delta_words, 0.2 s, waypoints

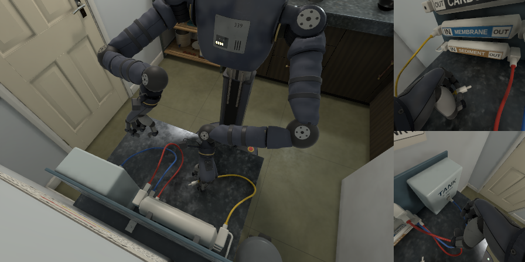R -201 601 382, 18 91 -38, -95 26 16, 20, tips 17 22 106, 17 71 108, 6 44 74, -10 40 66, -22 40 59. L -33 821 294, -38 91 -13, -36 -2 93, 1, tips 18 -34 106, 18 -57 108, 6 -44 67, -10 -40 59, -21 -40 54. Base. Camera 855, -3 83 56, 100 4 0

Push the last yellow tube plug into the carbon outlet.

R right 0t500499501i500501500m500500500r500500500l500500499 L right 19 up 40 near 11 tipaway 4 ccw 6 tipleft 1 close 1t501486492i504516490m500500497r500499498l500499499
